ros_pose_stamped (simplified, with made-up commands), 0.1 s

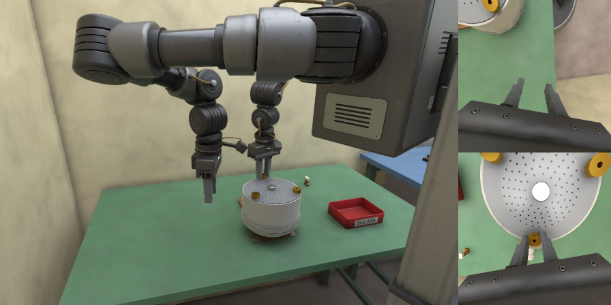R 416 24 179, 0 0 -100, 8 100 0, 24. L 347 298 227, 0 0 -100, -69 72 0, 42. Base. Camera -210 676 596, 73 -58 -35, -62 -78 0
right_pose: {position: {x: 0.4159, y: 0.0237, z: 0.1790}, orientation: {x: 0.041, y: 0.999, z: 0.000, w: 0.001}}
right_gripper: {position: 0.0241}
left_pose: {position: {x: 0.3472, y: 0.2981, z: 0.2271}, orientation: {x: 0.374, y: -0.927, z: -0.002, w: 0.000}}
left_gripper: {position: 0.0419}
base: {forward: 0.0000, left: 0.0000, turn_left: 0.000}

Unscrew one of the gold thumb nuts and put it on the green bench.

right_pose: {position: {x: 0.4151, y: 0.0237, z: 0.1788}, orientation: {x: 0.092, y: 0.996, z: -0.001, w: 0.001}}
right_gripper: {position: 0.0000}
left_pose: {position: {x: 0.3469, y: 0.2982, z: 0.2273}, orientation: {x: 0.374, y: -0.927, z: -0.002, w: 0.000}}
